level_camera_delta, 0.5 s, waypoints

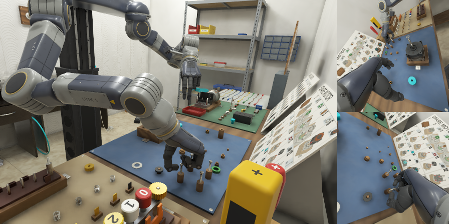R 54 298 423, 0 100 0, 92 0 38, 9, tips 17 30 106, 18 64 108, 6 43 74, -10 40 66, -22 39 60. L 83 179 802, 0 100 0, -4 0 100, 86, tips 15 4 124, 24 -97 125, 7 -97 125, -10 -40 66, -21 -39 59. Base. Camera 332, 2 32 95, 100 -6 0

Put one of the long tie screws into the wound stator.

R500500500500500500491t500505500i501491500m500500500r500500500l500501499 L500500500t500500500i500500500r500500500l500500500 B500500500
